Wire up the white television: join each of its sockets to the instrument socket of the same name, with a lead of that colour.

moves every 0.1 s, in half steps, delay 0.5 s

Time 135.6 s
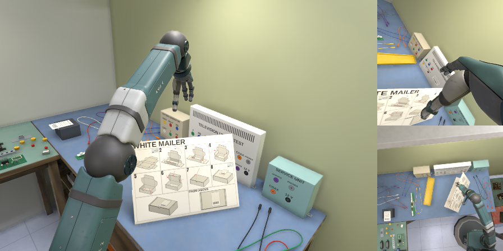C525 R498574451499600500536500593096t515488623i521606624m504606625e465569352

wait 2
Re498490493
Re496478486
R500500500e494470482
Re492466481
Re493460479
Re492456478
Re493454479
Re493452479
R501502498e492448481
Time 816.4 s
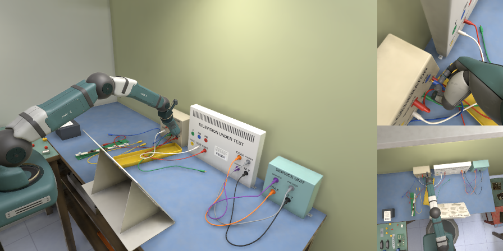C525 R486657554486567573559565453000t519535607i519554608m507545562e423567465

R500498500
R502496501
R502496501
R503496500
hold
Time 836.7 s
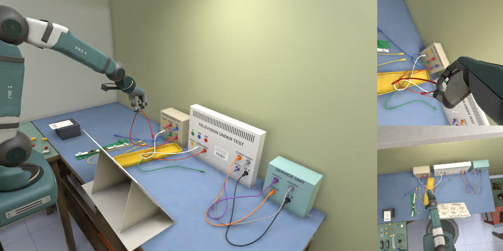C525 R456608500523597491539499592000t518540606i519553609m507544565e385516418

R574544461495506491500
R570544466496506492500
R564544471497506495500
R555542475497506495500
R549538480498504496500
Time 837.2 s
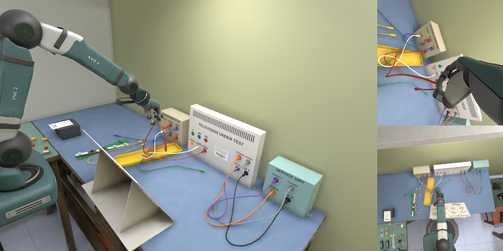C525 R476618488532593485542500591000t518540607i520553609m507545563e394518422

R542532482498504496500
R534528486500504497500t500504498i500495497
R529522490t500503498i500496497m500500501
R520518491498502499500m500499502
R515512494m500499503
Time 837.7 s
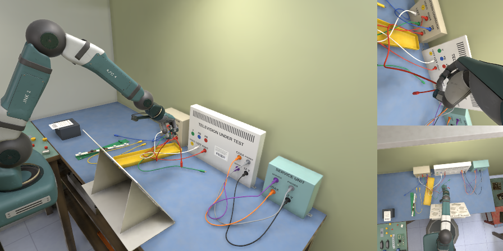C525 R493629481536591481547500588000t518540607i520553609m507545563e406524426

R508506496
R504502498m500500502
hold
hold
hold
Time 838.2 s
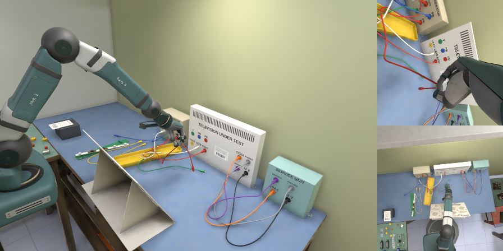C525 R500635479536591479549501587000t517539606i519553609m507544565e413528428

hold
hold
hold
hold
hold
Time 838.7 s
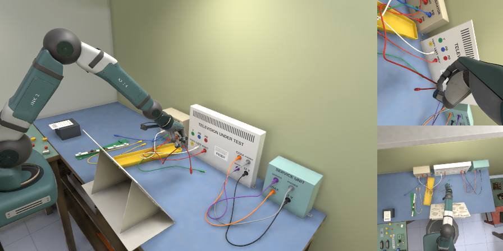C525 R500635478537591479549501587000t517539606i519553609m507544566e413528428

hold
hold
hold
R501500498
R502502497500502500500
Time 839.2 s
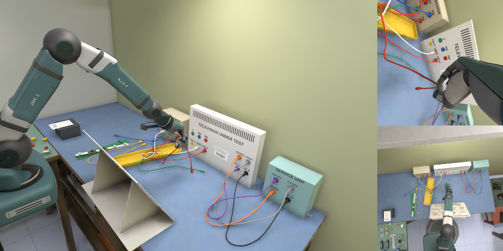C525 R500635478537591479549501587000t517539606i519553609m507544566e413528428

R504504495
R505504494
R506506492500502500500
R509508489501504498500
R511510489
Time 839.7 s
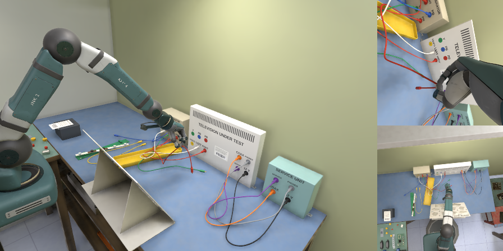C525 R500636478536591479549500587000t517539606i519553609m507544566e413528428

R511512489500504500500
R510514487
R510514487500502500500
R509516489500502500500
R507518491500502500500
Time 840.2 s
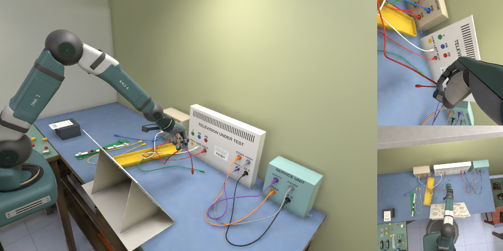C525 R502638476537591478551500586000t517539606i519553609m507544566e415529428

R502518494
R497520498
R490522500
R486526504
R483526509500498500500
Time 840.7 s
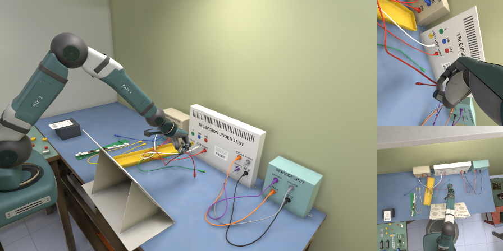C525 R505642473536591477553500584000t517539606i519553609m507544566e418531429

R479528511500496500500
R473532512500496500500
R472534513502496501500
R470536515
R469540514500496503500
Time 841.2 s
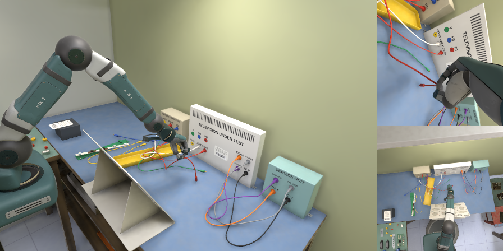C525 R502648474536591478553500585000t517539606i519553609m507544566e420533430

R472542513500498503500
R474540513503498502500
R474542510
R478540508502500504500
R481540508
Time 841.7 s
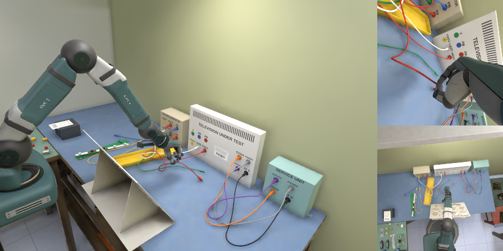C525 R494658477536591480550500587000t517539606i519553609m507544566e422536434

R483538509502500504500
R485536506502502504500
R489530504
R492526504502502501500
R493522502502502501500
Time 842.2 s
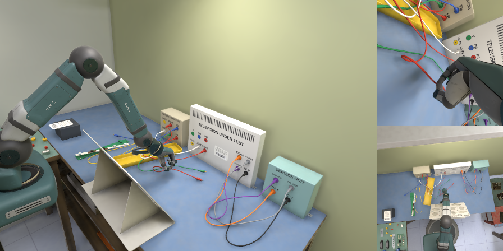C525 R488669480533593482549500587000t517539606i519553609m507544566e425541439

R496518502
R496514502500500503500
R497510500
R497506500
hold
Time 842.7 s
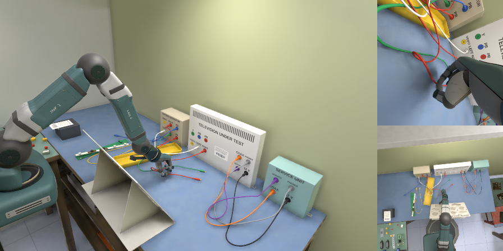C525 R485677481531594483550499586000t517539606i519553609m507544566e428547443

hold
hold
hold
hold
hold
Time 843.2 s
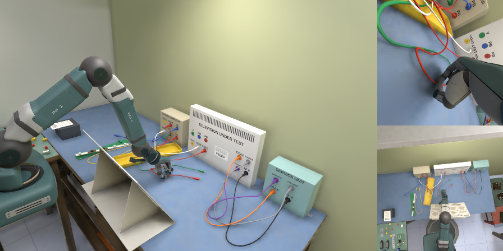C525 R484680481530594483551500586000t517539606i519553609m507544566e429548443

hold
hold
hold
hold
hold
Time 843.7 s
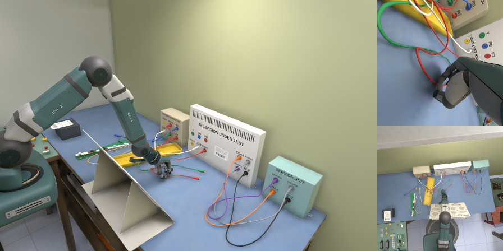C525 R484680481530594483551500586000t517539606i519553609m507544566e429548443

hold
Ri501497498m500500501
Rt500499500i500502499m500500502
Rt500492501i499509499m500499505
Rt500488501i498513499m500501504
Rm499501504
Rm500500502
Rt500498499m500500502
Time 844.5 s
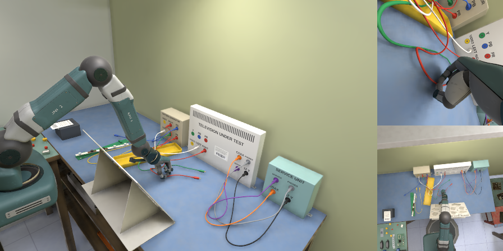C525 R484680481530594483551500586000t518539606i519553609m507544567e429548443

hold
Rm500500501
Rm500499501
hold
hold
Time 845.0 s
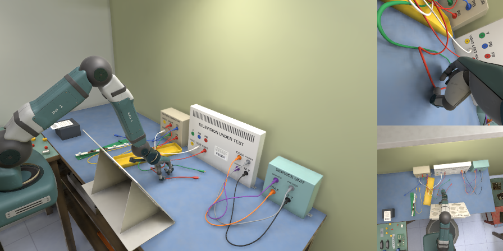C525 R484680481530594483551500586012t518528607i517566608m506544573e429548443

R500496500
R498486503
R493474505
R492462504
R496454502
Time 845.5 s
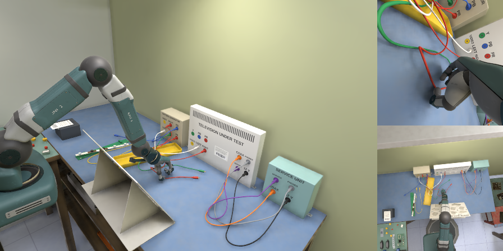C525 R484680481530594483551500586012t518528606i517566608m506543574e429548443

R497454500
R500462500
R500478500
hold
hold
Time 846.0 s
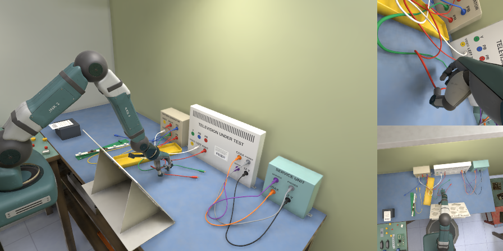C525 R483672482530594483550500586012t518528606i517566608m506543574e424542441

R507470501500498497500t500497500i500503500
R517440498498498496500
R531436496496496492500
R548452497494494488500
R571478497492492484500
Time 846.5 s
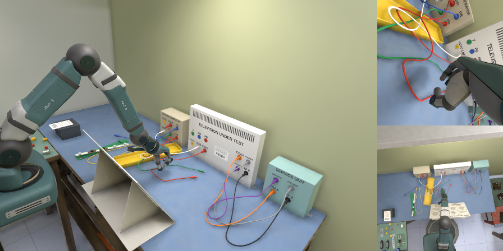C525 R483667482529594483550500586012t518528606i517566608m506543574e422539439

R583502494491490480500
R589518494490488477500
R589526494490490477500
R575542495491492480500
R559560496492492484500
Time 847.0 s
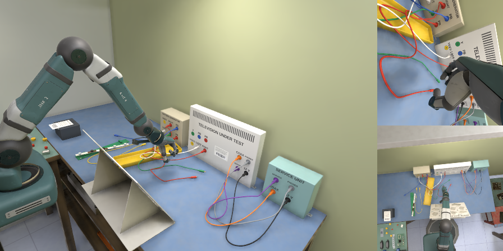C525 R494654481539590481546499589017t518525606i517569608m506543574e420535435

R538570497493494489500
R522568497498498493500
R511542499
hold
hold
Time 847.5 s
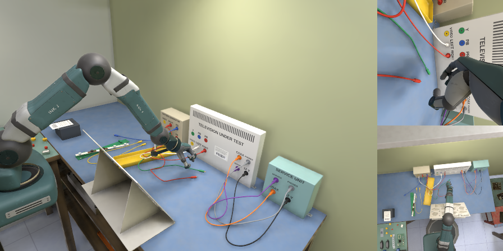C525 R516663480556580478537500593017t518525606i517569608m506543574e433548438

hold
hold
hold
R491512505497498500500
R484524508497496500500
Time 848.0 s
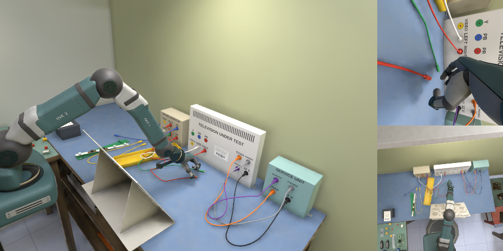C525 R519672480559578477536499593017t518525606i517569608m506543574e437556440

R487530507
R491528505500498500500
R495522503
R498516503
R499510502
R500504500
Rt499500500
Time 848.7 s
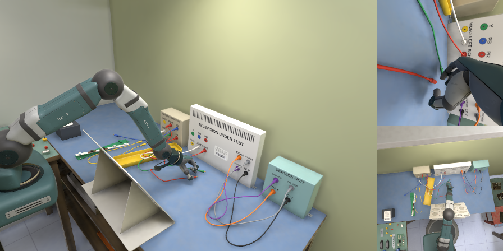C525 R517677481559578478535501594017t518525606i517569608m506543574e438560442

hold
R500500497t500505500i500495500
R499500489500502500500
R500500480500504500500
R500498477t500501500i500500501
R500500480500502500500t500500499i501497499m500500499
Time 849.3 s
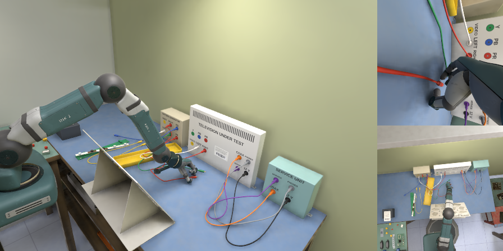C525 R516680482559578478534501594017t517525606i517569607m506543574e439561442

R499500482500502500500t500505498i501493497m500500497
R498500483500502500500t500501501i500499500m500500501
R499500494t500502500i500498500m500500501
R502500504t500498501i499503501m500500502
Ri500502501
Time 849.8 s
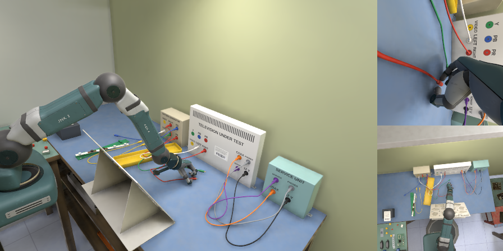C525 R516680477559578477536500593010t517529606i518565608m506543574e439560440

hold
hold
R493500492t500504500i500495500
R487500484500502500500
R489500481t500504500
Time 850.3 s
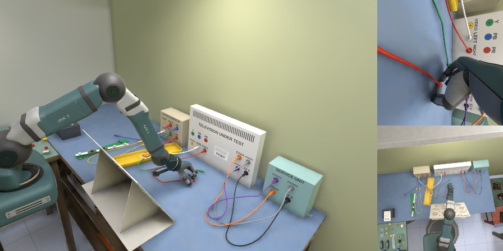C525 R516680476558578476537500593007t517531606i518563607m507543574e440560440

R495500483500502500500t500503500i500495500
R498500486500502500500i501495500
R497500488500502500500t500497500i500500499
R499504492m500500499
Ri500501499
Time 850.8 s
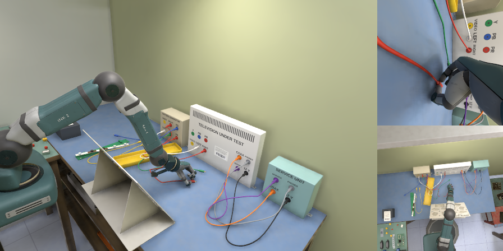C525 R514680473558578476538500593003t517534606i518559608m507543574e439559439

Rt500501500i500499500
Rm500500499
hold
hold
Rt500501500i500498500
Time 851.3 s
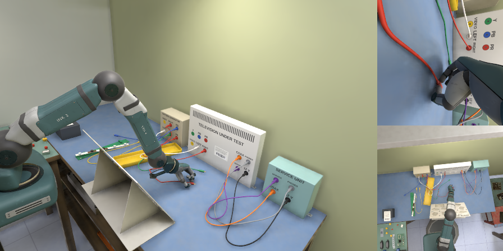C525 R514680471558578475539500592003t517532606i518558607m507543574e440558438

Rt501505498i501495498m500500498
Rt501509496i501491496m500500497
Rt501511495i502490495m500500497
R498488499t501510495m500500497
R500468500t501511494i502489494m500500497
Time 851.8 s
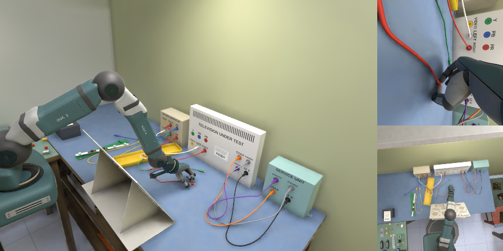C525 R514680471558578475539500592002t517533606i518557607m507543573e439558438

R500442503497498500500t501507496i502492496m500500497
R501420506494494501500t500504498i501495497m500500497
R503408512490490500500m500500497
R502406517486486499500m500500497
R503426522481480498500m500501498
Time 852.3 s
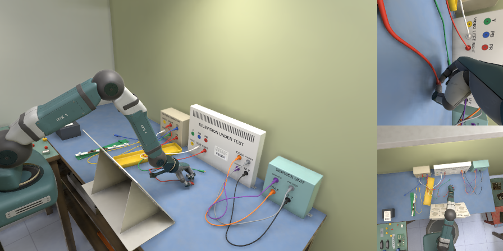C525 R514677471558578475539500592000t518535606i519556608m507543568e438556437

R503450528478476498500
R504472531476474499500t500505498i501495497m500501499
R504486531476474499500
R502492532477474497500t500506498i501494497
R502492532477472497500t501505498
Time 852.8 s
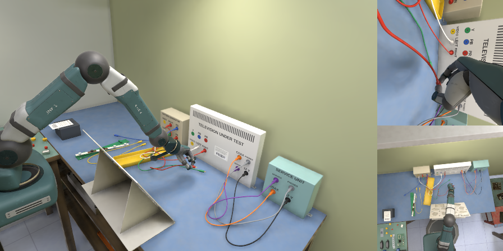C525 R514655475562574473528511595000t518534606i519556608m507544564e428541434

R502492532476472499500i501495497
R502492532477470497500
R502490532477470497500
R502490532478470498500t500506497i501494496
R502492532478470498500t500505498i501494497
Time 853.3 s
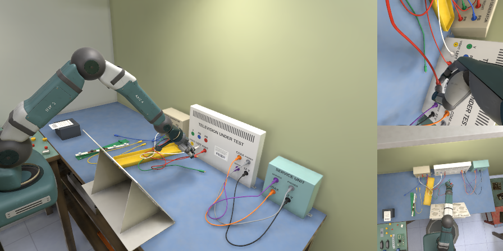C525 R515650483570566474504532594001t517535606i519556608m507545563e426541437

R502492532478470498500t500506497i501493496
R502490532480470497500t501508496i502492495
R501490531480470497500t500506497i501493496
R501490531478468498500t501508496i502492495
R502490532480470500500t500506497i501493496
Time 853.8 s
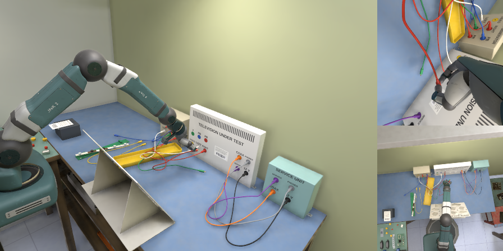C525 R516647492578560481480553583001t518535606i519556608m507545563e426544441

R505494532483472499500t500505498i501494497
R510500533484472498500t500506497i501493496
R521510537488480499500t500505498i501494497
R530522539494490501500
R530522534498496499500t500506497i501493496
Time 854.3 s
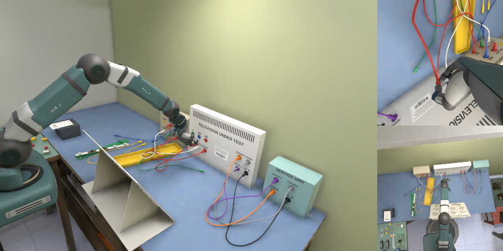C525 R517644501583556493460568562001t518535606i519556608m507545563e427547445

R526516525t501508496i502492495
R514506514t500506497i501493496
R503502505500500500500t500504498i501495497
hold
hold
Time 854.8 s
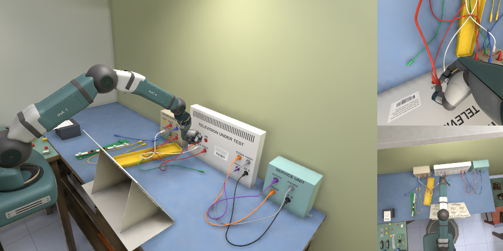C525 R523648511584555501452573548001t518535606i519556608m507545563e431558451

hold
hold
R503500502
R506500505499498502500
R508500506496498502500
R506500505
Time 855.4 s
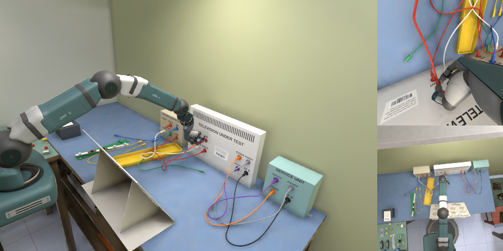C525 R525648513584554501452573548001t518534606i519556608m507545563e433561452

R506502505
R506504505500500500500
R503504505
R503504505
R503502505
R506500505t500505498i501494496
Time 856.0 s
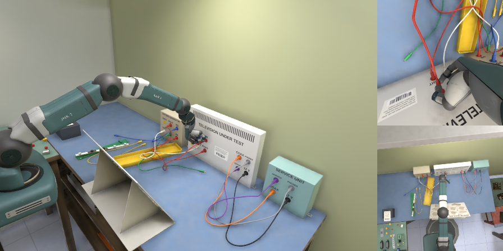C525 R526649515583555501450573547001t518534606i519556608m507545563e434564453

R506500505t500506497
R505500504t500508497i502492496
Rt500509496i502492495
R503500502t500510495i502491494
Rt500511495i501490494
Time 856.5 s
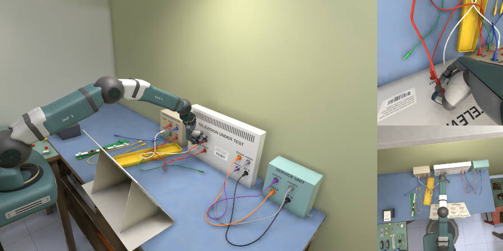C525 R527649516583556501450573547001t518534606i519556607m507545563e435567453

hold
Rt499511494
Rt500513493i501489493
R502500504t500517490i501486490
R505500507i503485490
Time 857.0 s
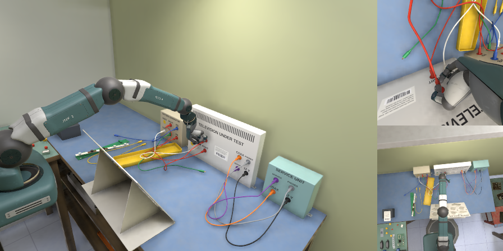C525 R528649516583555501450573547001t519534606i520555607m507545563e435567453

R507498508500498500500t500518490i503484490
R508500509
R508500509
R508500509
hold
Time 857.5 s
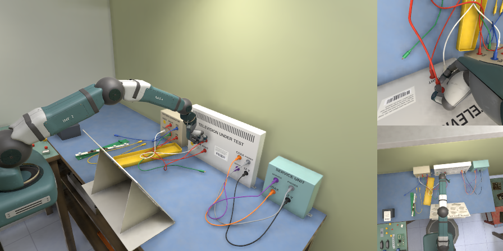C525 R528649516583556501450573547001t519534607i519555607m507545563e435568454

hold
hold
R503500502t500514492i502488492
R502502501t500505498i501495498
Rt500499500i500501500
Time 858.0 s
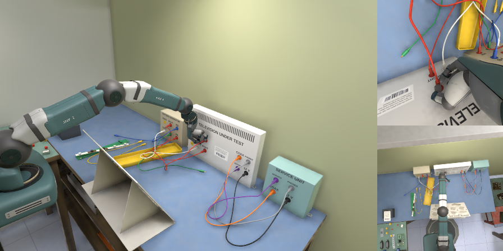C525 R529649518583556502450573546001t519534607i520555607m507545563e435570454

R499500502t500497500i500503500
R493496499t500495500i500506500
R484490500t499492500i499511500m500499505
R478484498500498500500t498494500i498509500m500498507
R477484500t498499500m500499509
R479486501500498500500
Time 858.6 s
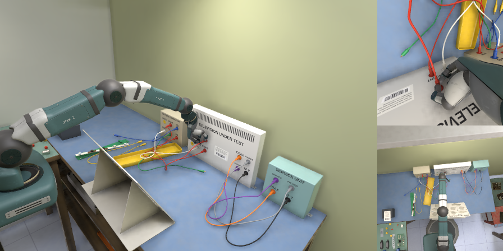C525 R529649518583555502450573546002t519533607i520555607m507545563e435569454

R483488499500498500500m499501504
R490492500
hold
Rm500500501
Ri500499500
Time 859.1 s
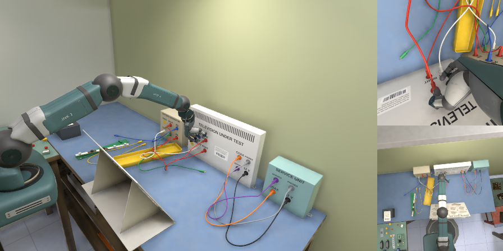C525 R524646518583555503450573546014t517526607i518566607m507543571e432562453

R497496498t500497499i500502500
R486482489
R472464480t500498500
R458452482504506501500
R449452490510512503500
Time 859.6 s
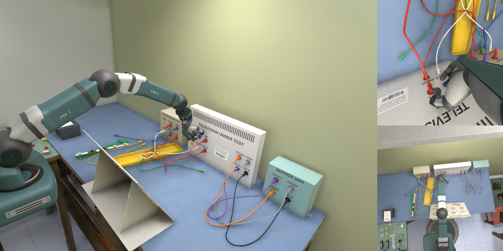C525 R522644518583555504449573545013t517527607i517567607m506544574e431561453

R439464503516518502500
R432476512522524505500
R428482517525526507500
R427482521528526507500
R425482520527524508500
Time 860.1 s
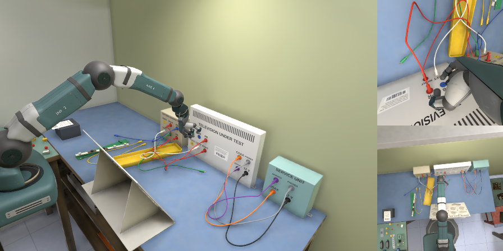C525 R515636514583555503450572549016t517525606i517569607m506544574e424548449

R425484520527522508500
R426488523528522510500
R428494527529520512500
R426512539526516513500
R426530551526512513500
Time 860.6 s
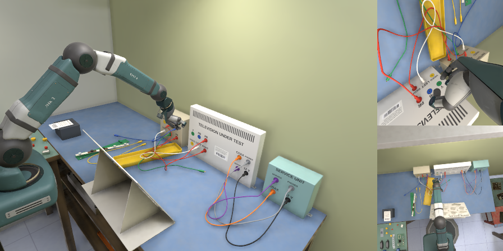C525 R496630518580559497461556573016t517525607i517569607m506544574e412536445

R427542560526510513500
R428548563524508514500
R425550566524506514500
R426554564522506515500
R436562559520504513500
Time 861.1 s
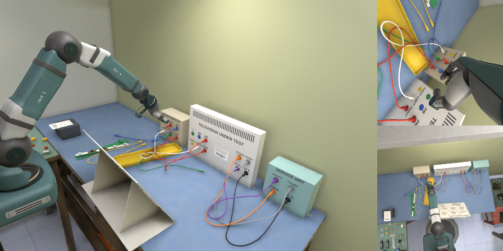C525 R476630526574568499472531591016t517525607i517569607m506544574e404532446

R448572550517502511500
R463588540
R477596533503498502500
R485594526502496501500
R490580520
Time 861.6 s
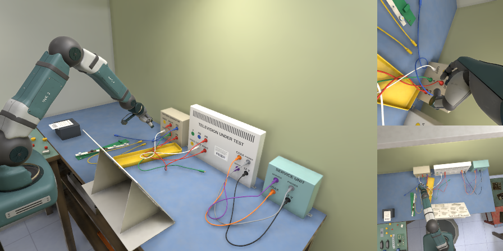C525 R457644543564576510477507597016t517525607i517569607m506544574e402539457

R493546512
R496514505
hold
hold
hold
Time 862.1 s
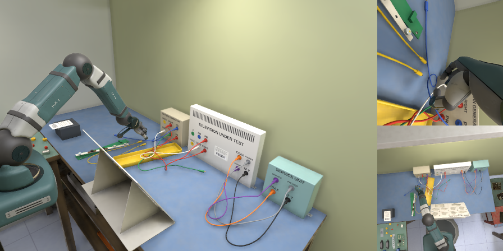C525 R450668552561578515476500597016t517525607i517569607m506544574e405556470

hold
Rt500502500i500499500
Rt500505499i500496499m500500498
Rt500502499i500498499m501500500
Rt500505498i500495498m500500498
